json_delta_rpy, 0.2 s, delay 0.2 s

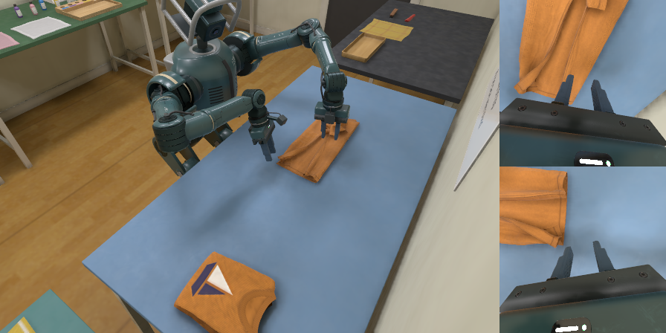R 416 -131 891, 36 -1 -93, 26 -96 11, 39. L 551 58 909, 11 0 -99, 97 21 11, 34. Base. Camera 822 -854 1643, -40 59 -70, 83 56 0

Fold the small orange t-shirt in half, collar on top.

{"right": {"position": {"x": -2.7, "y": 6.5, "z": -2.9}, "rotation": {"roll": 1.0, "pitch": -0.1, "yaw": -2.2}}, "left": {"position": {"x": 2.1, "y": -12.2, "z": -2.0}, "rotation": {"roll": -0.7, "pitch": 0.8, "yaw": 7.6}}}
